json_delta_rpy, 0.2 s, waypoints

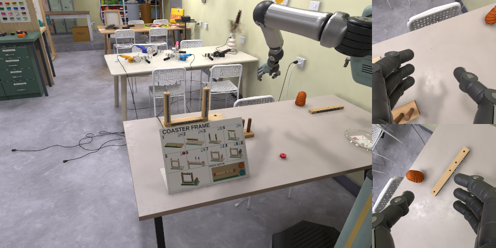R 506 -587 1111, 55 -27 -79, -78 -51 -37, 58, tips 0 -39 145, 23 37 146, 0 37 147, -23 37 147. L 673 -24 1090, 53 -40 -75, -61 -79 -1, 57, tips 0 38 145, 23 -37 147, 0 -37 147, -23 -37 147. Base. Camera -421 1115 1594, 77 -41 -49, -46 -89 1

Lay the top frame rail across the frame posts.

{"right": {"position": {"x": -1.5, "y": 0.8, "z": 1.1}, "rotation": {"roll": 0.0, "pitch": -0.1, "yaw": 0.0}, "index": {"index_x": 0.0, "index_y": 0.6, "index_z": 0.0}, "middle": {"middle_x": 0.0, "middle_y": -0.6, "middle_z": 0.0}, "ring": {"ring_x": 0.0, "ring_y": -0.5, "ring_z": 0.0}}, "left": {"position": {"x": -1.5, "y": 0.7, "z": 1.0}, "rotation": {"roll": 0.0, "pitch": -0.1, "yaw": 0.0}, "grip": 0.46, "thumb": {"thumb_x": 0.0, "thumb_y": 1.2, "thumb_z": -0.1}, "index": {"index_x": 0.0, "index_y": 0.3, "index_z": 0.0}, "middle": {"middle_x": 0.0, "middle_y": -0.4, "middle_z": 0.0}, "ring": {"ring_x": 0.0, "ring_y": 0.3, "ring_z": 0.0}}, "base": {"forward": 15.9, "left": -40.7, "turn_left": 1.5}}
